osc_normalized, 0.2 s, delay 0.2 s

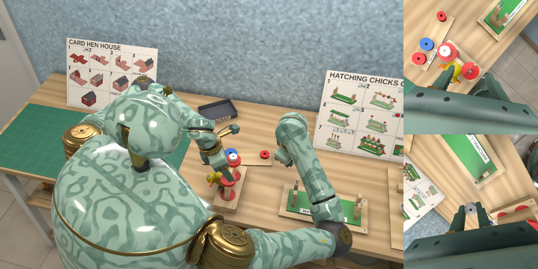R 531 -142 985, 34 7 -94, -94 6 -34, 25. L 392 9 954, 29 -21 -93, -59 -81 0, 72. Base. Camera -206 -477 1913, 50 49 -72, 66 -75 -5

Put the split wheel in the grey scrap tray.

[0.000, 0.000, 0.000, 0.000, 0.000, 0.000, 1.00, 0.004, 0.000, -0.008, 0.000, 0.000, 0.000, -0.31, 0.000, 0.000, 0.000]
